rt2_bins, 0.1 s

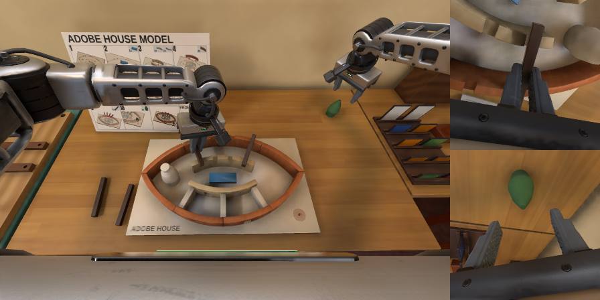R 596 -409 104, 18 -30 -94, 86 51 0, 62. L 392 84 77, -10 25 -96, -36 89 27, 11. Base. Head 0 58. Camera 109 0 517, 53 0 -85, 0 -100 0

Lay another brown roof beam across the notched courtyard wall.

0 128 128 128 128 128 128 110 129 127 128 127 127 128 255 128 128 128 128 128
